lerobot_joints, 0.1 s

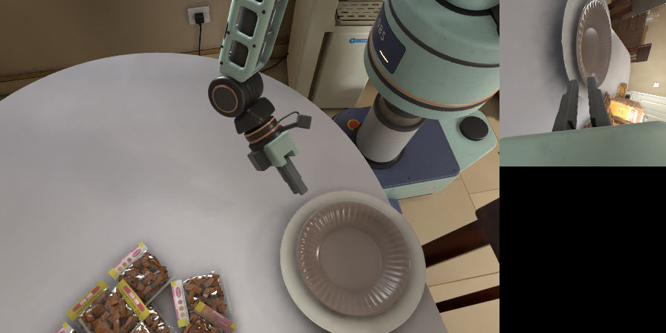R joints -8 61 15 99 56 54 -61, 446 348 71, -42 73 -54, -27 47 84, 13. Torso joints 149. Camera 613 598 785, -10 -41 -90, -98 19 2
{"j1.pos": -8.3, "j2.pos": 61.4, "j3.pos": 14.5, "j4.pos": 98.8, "j5.pos": 56.4, "j6.pos": 54.0, "j7.pos": -61.2, "grip.pos": 16, "t1.pos": 148.8}

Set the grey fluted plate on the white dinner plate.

{"j1.pos": -6.6, "j2.pos": 55.7, "j3.pos": 13.8, "j4.pos": 100.3, "j5.pos": 54.3, "j6.pos": 57.8, "j7.pos": -57.8, "grip.pos": 66, "t1.pos": 148.9}
